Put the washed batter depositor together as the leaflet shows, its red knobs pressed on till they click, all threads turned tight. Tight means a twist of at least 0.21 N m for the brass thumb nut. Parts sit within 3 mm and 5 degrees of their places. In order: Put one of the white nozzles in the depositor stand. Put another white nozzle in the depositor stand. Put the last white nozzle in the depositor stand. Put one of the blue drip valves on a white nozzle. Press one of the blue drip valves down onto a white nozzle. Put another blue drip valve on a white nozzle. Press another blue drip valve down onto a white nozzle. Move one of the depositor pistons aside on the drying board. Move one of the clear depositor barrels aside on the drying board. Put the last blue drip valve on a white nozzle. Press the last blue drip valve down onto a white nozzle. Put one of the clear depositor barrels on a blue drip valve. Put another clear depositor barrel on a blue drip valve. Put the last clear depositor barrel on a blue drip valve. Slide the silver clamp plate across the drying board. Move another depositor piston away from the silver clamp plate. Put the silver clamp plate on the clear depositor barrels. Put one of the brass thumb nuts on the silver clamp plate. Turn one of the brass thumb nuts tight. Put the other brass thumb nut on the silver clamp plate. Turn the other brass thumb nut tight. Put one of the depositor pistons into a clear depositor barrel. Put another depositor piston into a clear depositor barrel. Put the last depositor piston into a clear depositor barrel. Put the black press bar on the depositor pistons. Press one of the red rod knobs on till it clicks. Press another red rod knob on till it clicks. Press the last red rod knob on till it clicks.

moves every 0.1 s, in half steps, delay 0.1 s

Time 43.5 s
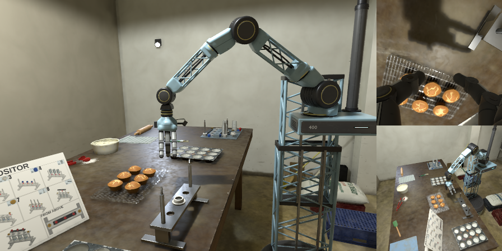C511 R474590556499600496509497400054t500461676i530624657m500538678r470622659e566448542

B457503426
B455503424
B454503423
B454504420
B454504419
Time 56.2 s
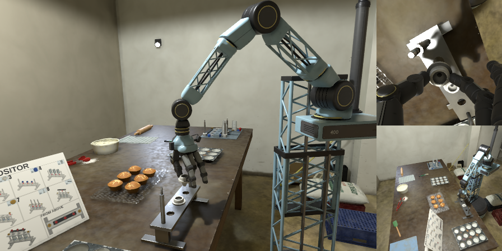C511 R497600494501600499566499425034t500471675i530596676m500528678r470595676e575445505

R502516500
hold
hold
hold
R502510502496500499500
R501522504495502497500
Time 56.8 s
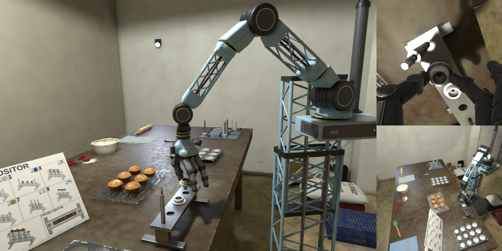C511 R498603494501600499566499425034t500471675i530596676m500528678r470595676e573447505

R499526506
R500524500498500500500
R500522498
R502522500
R500522500
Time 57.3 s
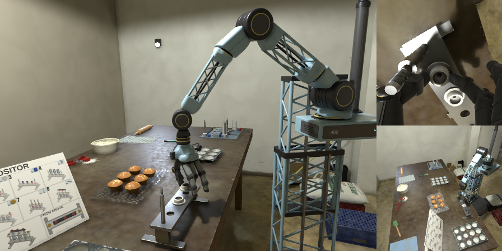C511 R498610495502600496566496425034t500471675i530596676m500528678r470595676e569451507

R500518500
R500510500
hold
hold
hold
Rt500511497m500479493
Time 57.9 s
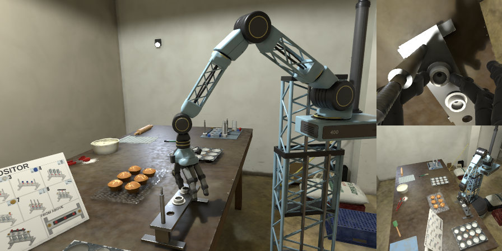C511 R498613495502600496566496425034t500471675i530596676m500528678r470595676e567453507

Rt500499500m500499500
Rm500501500
hold
Rt500500499m500501500
Rt500499500i500502499r500502499
Rt500495500i500504498m500504500r500504498
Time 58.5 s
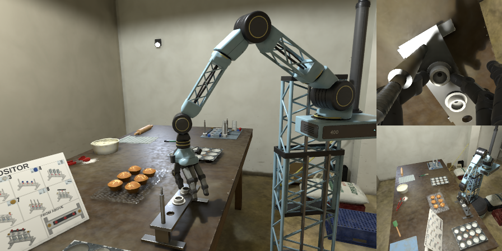C511 R498613495502600496566496425039t500469675i530596676m500531678r470595676e567453507

Rt500492500i500514492m500507499r500516492
Rt500493501i500520488m500506500r500520489
Ri500519488r500516490
Ri500514490m500501500r500514490
Rt500498500i500508493r500510492
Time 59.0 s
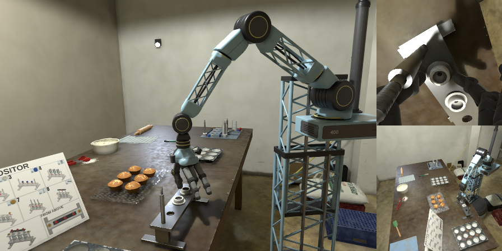C511 R498613495502600496566496425052t500462676i530615664m500537678r470614665e567453507

Ri500505496
Rt500499500r500502498
Ri500502499r500504496
hold
R500490500
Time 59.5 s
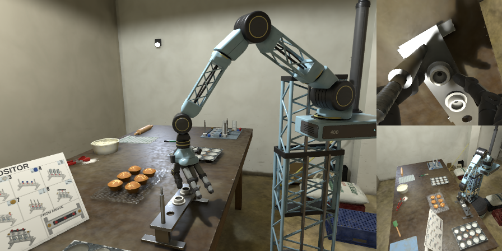C511 R498613495502600496566496425054t500460676i530625657m500537678r470621660e567453507

R500474502e513484495
R497460505500504500500
R492454509500512498500
R486454519501520496500
R478458528503528497500
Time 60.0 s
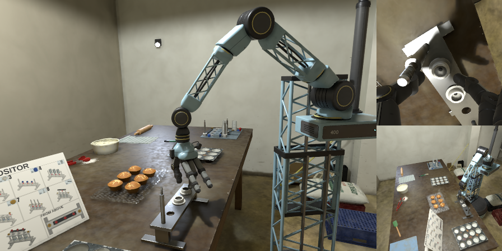C511 R497606496502600496563496422054t500460676i530624658m500537678r470622660e570449507

R475462531503534497500
R473466531503536495500
R473466531501534494500
R473466533501534494500
R473464533503534497500
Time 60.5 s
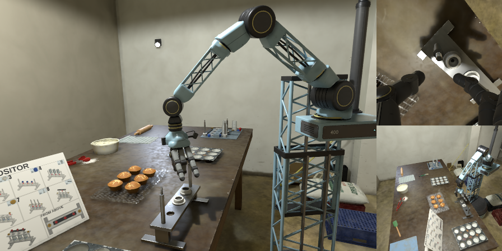C511 R490595504506600497534495406054t500460676i530624658m500537678r470622660e571448508

R473464533503534497500
R473464531503534497500
R474464533501534494500
R475466531501532494500
R478472526503528497500
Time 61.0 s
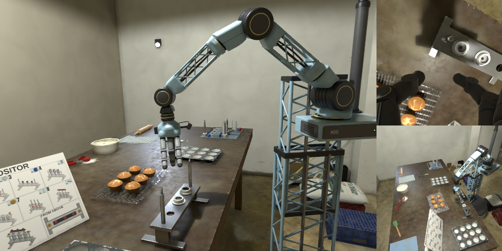C511 R482585513509600496502496400054t500460676i530624658m500537678r470622660e570449509

R483478521502522498500
R489484514500516498500
R494490511500508498500
hold
R500500500500500500500
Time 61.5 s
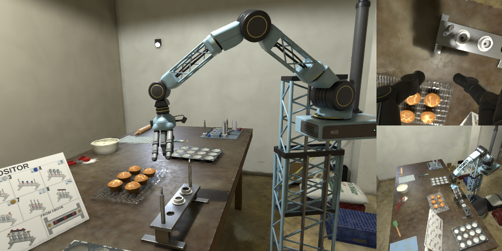C511 R479581518511599496487498401054t500460676i530624658m500537678r470622660e569450510

hold
hold
B498500499
B494500495
B487500489
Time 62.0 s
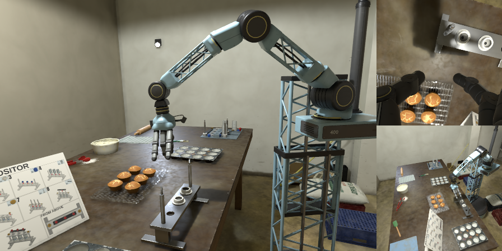C511 R479581518511599496487498401054t500460676i530624658m500537678r470622660e569450510

B480500484
B472500479
B466501474
R501500504 B460501468
B454501464
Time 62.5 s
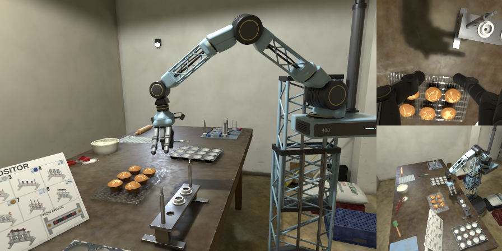C511 R476581543510599496480498402054t500460676i530624658m500537678r470622660e565450529

B448502459
R500498502 B443502454
R501498504500502500500 B439503451
B435503448
R502498502 B432503445
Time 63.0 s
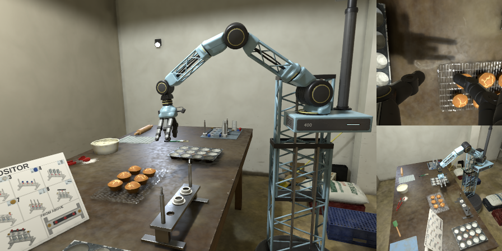C511 R476581609510599494462498408054t500460676i530624658m500537678r470622660e562450585

B430504444
B428504441
B426504441
B426504441
B426504440
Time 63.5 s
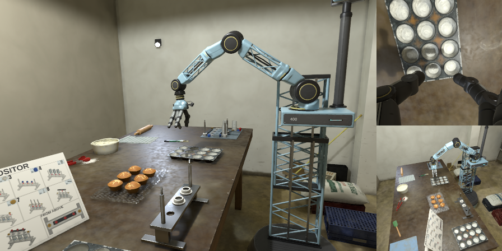C511 R490581678508599492445498417054t500460676i530624658m500537678r470622660e568450633

B427504442
B429504443
B432504444
B435504447
B438503451
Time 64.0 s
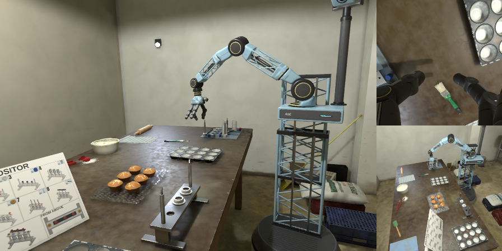C511 R521581752506599490428498431054t500460676i530624658m500537678r470622660e587450691

B442503455
B447503458
R500500498 B452502462
B458502468
B465502472
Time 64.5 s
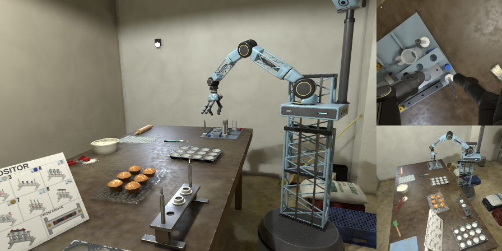C511 R556581804504599489417497444054t500460676i530624658m500537678r470622660e611450732

B471501478
B478501485
R497498495 B485501490
R497500495 B492501494
R497500495
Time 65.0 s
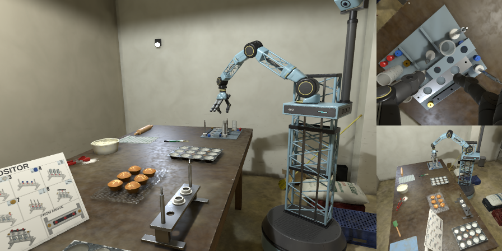C511 R576581826503599489413497451054t500460676i530624658m500537678r470622660e624450749

hold
hold
hold
hold
hold
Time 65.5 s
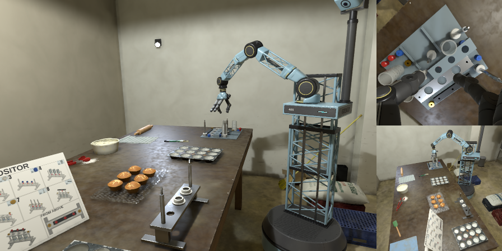C511 R576581826504599489413498451054t500460676i530624658m500537678r470622660e625450750

hold
R503506507500506500500 B500500500
R505516515498514500500
R505526524496520499500
R504530528496526499500
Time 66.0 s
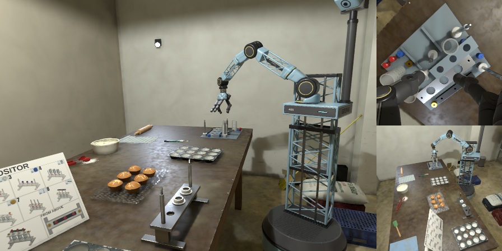C511 R577583828503599489411498455054t500460676i530624658m500537678r470622660e625452751

R507536532496530499500
R509538537496534501500
R512542537496536499500
R511540537496536499500
R511540537496534499500
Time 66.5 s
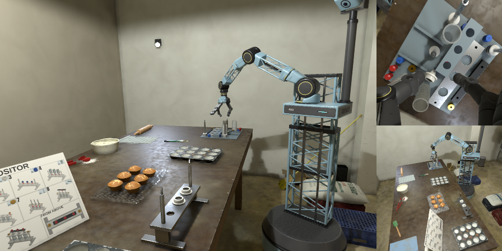C511 R579592836501599484402498482054t500460676i530624658m500537678r470622660e623462760

R510540539496534501500
R510542539494536501500
R511542537494536499500
R509542537496534499500
R509540535498532502500
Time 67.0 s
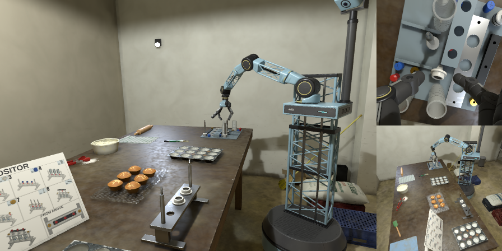C511 R581603846496598479401499515054t500460676i530624658m500537678r470622660e623475770

R508538528498528502500
R508536522498522500500
R504536511498512500500
R501530504
R502518500
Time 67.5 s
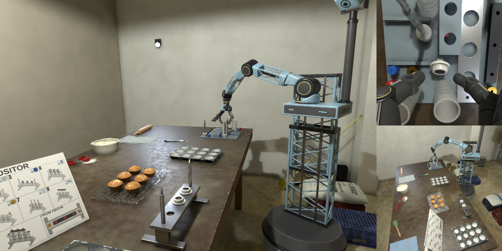C511 R582614853492597478407500537054t500460676i530624658m500537678r470622660e625485776

R500504500
hold
hold
R500514500
R500528500e494520501
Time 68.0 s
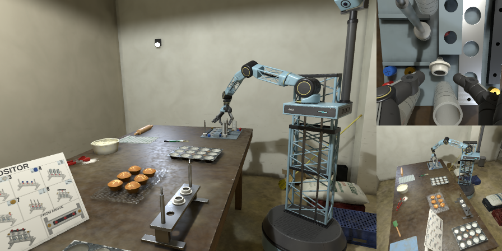C511 R583616853491597478407500537054t500460676i530624658m500537678r470622660e625487777

R498540500e493528503
R498542500e495530505
R500536500
R500528500
hold
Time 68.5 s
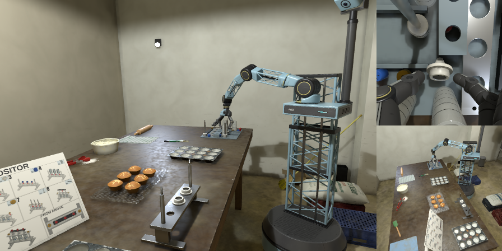C511 R582626853491597478407500537054t500460676i530624658m500537678r470622660e623494778

R500504498
hold
hold
Rt500502500m500498500r500503497
Rt500505500m500495500
R500498500t500509500m500492500
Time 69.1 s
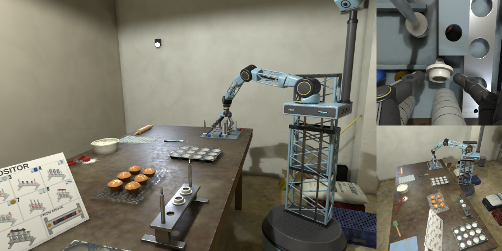C511 R582627853491597478407500537053t500461676i530624658m500537678r470621660e623495779

Rt500511500m500490500
Rt500503499m500495499
Rt500511497i500498502m500483495r500501499
Rt500518494i500494505m500472489r500497502
Rt500522493i500491508m500469488r500494505
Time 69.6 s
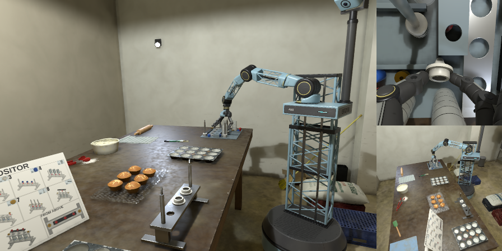C511 R582627853491597478407500537036t500469675i530623658m500528677r470620661e623495779

Ri500491507m500469488r500494505
Rt500516495i500492506m500475491r500495504
Rt500509497i500493505m500482494r500495504
hold
hold
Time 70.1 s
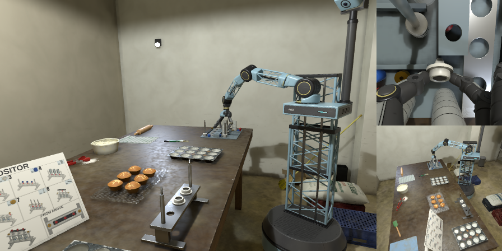C511 R582627853491597478407500537034t500471675i530608670m500528678r470610669e623495779

R500482500r500499501
R500462498r500498501
R499440496502500500500t500511497m500481494
R494430489504496499500t500510497m500482494
R479422473511488496500r500497501
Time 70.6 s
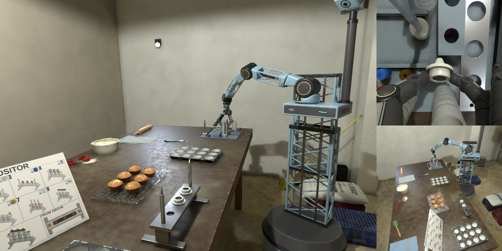C511 R582620853491597479407500537034t500471675i530607671m500528678r470606672e624490777

R467422452515480495500t500511497m500480494r500497502
R460424440520474494500r500496502
R458430440522472494500t500514496m500477492r500496502e464426409
R458438440521472496500t500516495m500473490r500498501e469432407
R458444438521472496500t500515495i500501499m500475490r500497501
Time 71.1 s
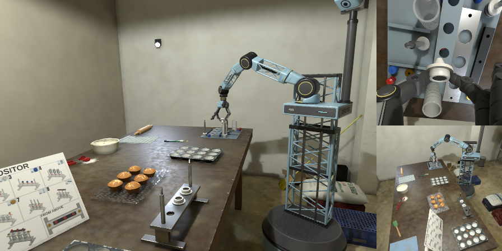C511 R574601842497600492402498519034t500471675i530607671m500528678r470601674e617469759

R460448438521472496500t500511497m500481493r500497501
R460452438521474498500
R458460438522474501500t500510497m500482494r500496501
R458466438522472503500
R460472438520472502500
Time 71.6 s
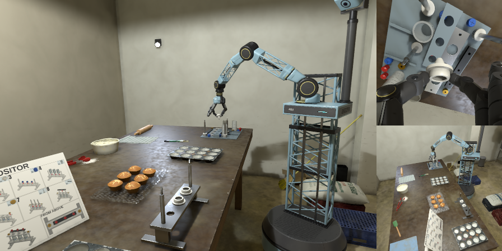C511 R563588826497599512400498494034t500470675i530603674m500528678r470596676e614453736

R463478443520474502500
R466484450518478504500
R471488455516482503500
R480492467512486502500
R486494479508490502500
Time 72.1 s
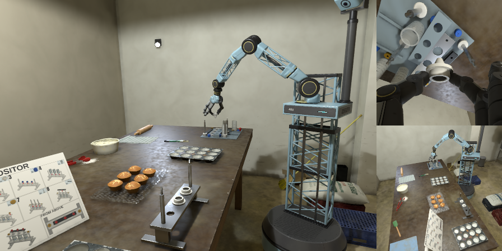C511 R553582812490596527404498471034t500470675i530603674m500528678r470594676e614444720

R494498491503494503500
hold
R500500500500500500500
hold
hold
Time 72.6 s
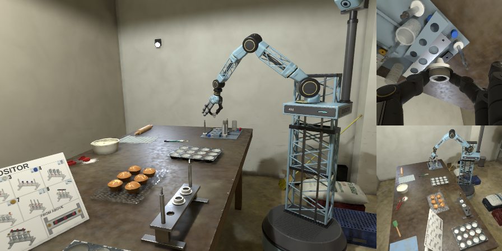C511 R551582809487594530406498467034t500470675i530603674m500528678r470594676e615442717

B504500503
R502498500 B510500508
B517500513
B524500518
B531501524
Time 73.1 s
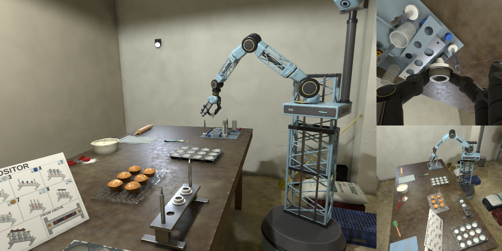C511 R546581803486595530407498464034t500470675i530603674m500528678r470594676e612442712

R498500498 B537501529
R497500493t500511497m500480493r500501500 B543501533
Rt500510497m500482494 B549502538
B554502544
B559502546
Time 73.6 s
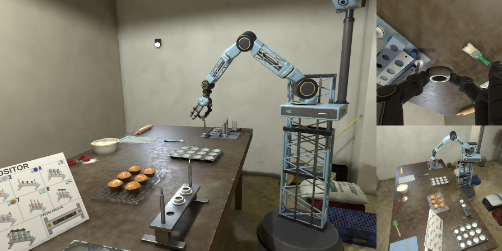C511 R521582767483595528411498454034t500470675i530603674m500528678r470595676e597442684

R500498498 B563503549
B567503554
B570504555
B572504557
Rt500511497m500480493 B573504558
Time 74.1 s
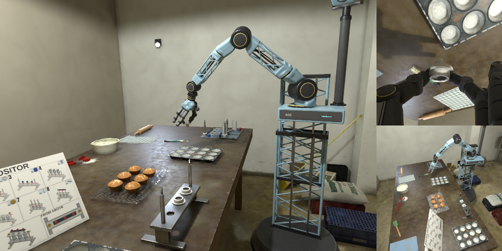C511 R490582702478595524422498438034t500470675i530603674m500528678r470595676e580442636

Rt500510498m500482494 B573504557
B574504558
B573504558
B572504557
B570504556
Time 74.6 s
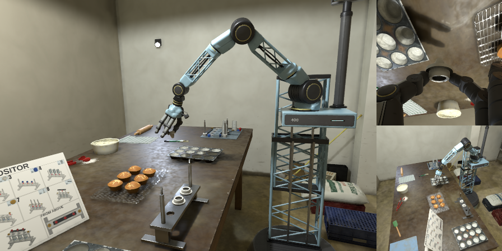C511 R469582622473595519437498422034t500470676i530603674m500528678r470595676e572442577

B567504553
B563504550
B559503546
B555503542
B550502538
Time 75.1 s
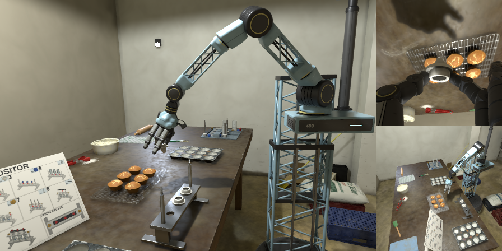C511 R467581542470594513455498411034t500470676i530603674m500528678r470595676e578442515

B544502534
Rt500511496m500480493 B538502529
Rt500510497m500482494 B532501524
R499500504 B525501517
R499500506 B518501512
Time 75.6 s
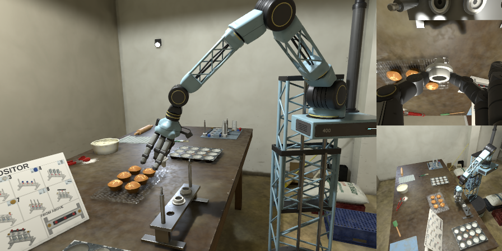C511 R473581501469594510465498406034t500470676i530603674m500528678r470595676e584442490

B511501508
hold
hold
hold
hold
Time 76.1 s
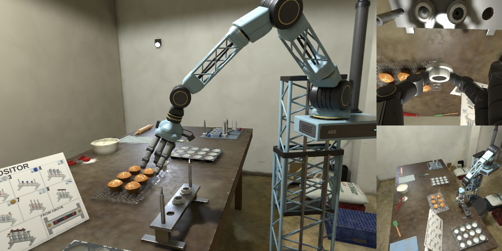C511 R474582492468594509467498406034t500470676i530603674m500528678r470595676e586443484

hold
hold
hold
R500498498 B500500500
R505492485501496504500
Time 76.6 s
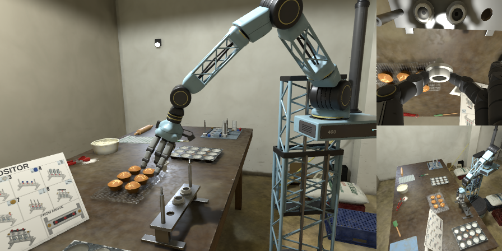C511 R475582491468594509468498405034t500470676i530603674m500528678r470595676e586442484

R513484470502490509500
R520476453504484511500
R522472443503480515500
R525480432502476519500
R528490424502474521500
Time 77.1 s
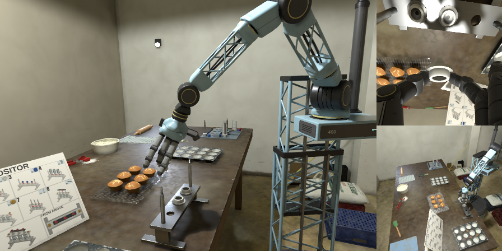C511 R478577482460591507478497402034t500470676i530603674m500528678r470595676e593438481

R532506419502474521500
R530520418502472521500
R528538424500474520500t500511497m500480493
R524554434500476518500t500514496m500477491
R518570455499484512500t500516495m500473490
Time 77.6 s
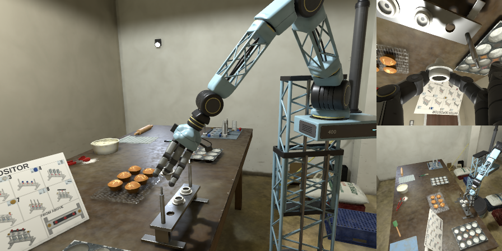C511 R485580461443582496503497400034t500470676i530603674m500528678r470595676e600436476

R509580477499492506500t500514496m500477491r500499500
R502578492t500516495m500473490
R500566500t500513496m500477491
R502550500t500512496m500478492r500499501
R502536502t500510497m500482494
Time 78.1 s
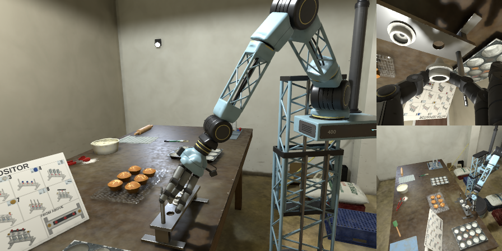C511 R487600455439579491511497401034t500470676i530603674m500528678r470594676e591449469

R500518502
Rr500501500e490502508
hold
hold
R498512502
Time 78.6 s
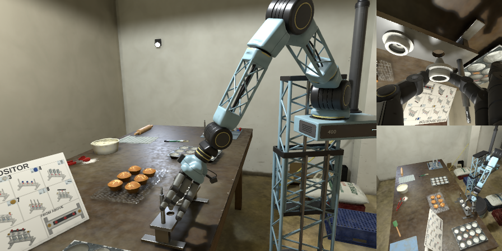C511 R487604455439579491511497401034t500470676i530603674m500528678r470594677e590450470

R496524501502498498500
R496528501
R498524500
R502522500
R502522500
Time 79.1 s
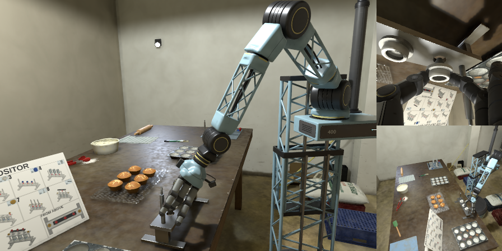C511 R486609455440579491512498401034t500470676i530603674m500528678r470595677e587454469

R500522500
R502520500
R502512500
hold
hold
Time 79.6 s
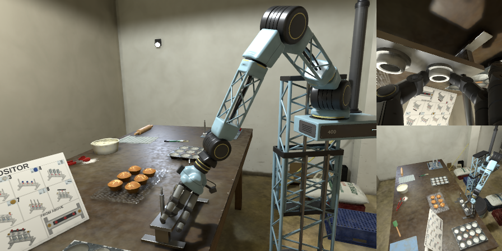C511 R487614455440579491512498401034t500470676i530603674m500528678r470595677e585458468

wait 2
Rt500505499i500503498m500491497
R500498498t500499500i500501500m500499500
Rm500501500
hold
Rt500499500i500500501m500501500
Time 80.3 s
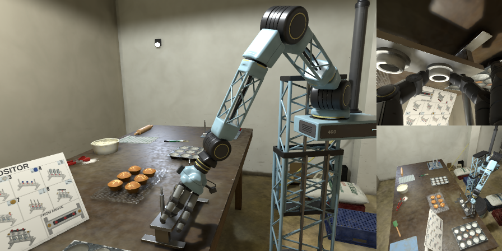C511 R487614455440579491512498401038t500469676i530603674m500529678r470595677e585458468

Rm500501500r500502499
Rt500495500i500504498m500505500r500505497
Rt500492500i500509494m500507500r500517491
Ri500515490r500522487
Ri500510493r500519487
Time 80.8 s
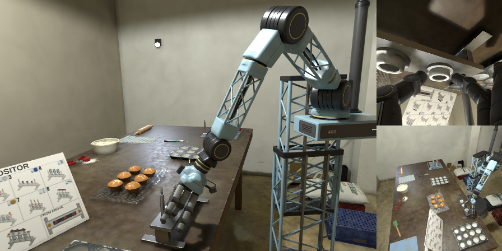C511 R487614455440579491512498401049t500463676i530609670m500535678r470606671e585458468

Ri500507495r500512490
Ri500505496r500505496
Ri500505496r500505496
Ri500505496r500505496
Ri500505495r500505496
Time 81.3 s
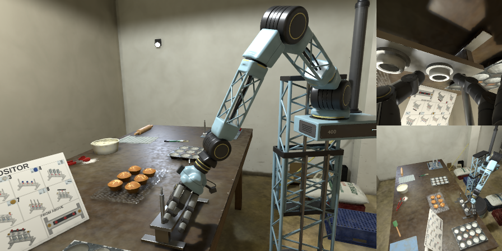C511 R487614455440579491512498401053t500460676i530619662m500537678r470621661e585458468

Ri500505496
R500492500i500505496
R500480502
R502472502i500503497r500501499
R502472502i500501499
